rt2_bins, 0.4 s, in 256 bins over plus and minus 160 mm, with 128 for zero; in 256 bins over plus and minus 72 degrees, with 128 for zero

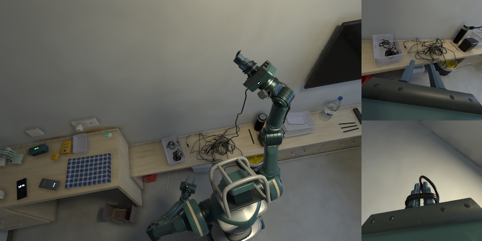R 369 -124 1362, 79 46 41, -25 -37 90, 9. L 374 95 244, 70 -58 -42, -64 -77 0, 35. Base. Camera -126 270 1998, 48 -15 -86, -40 -91 -7

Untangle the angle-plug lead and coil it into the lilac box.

0 128 128 128 128 128 128 255 128 128 128 128 128 128 173 106 163 128
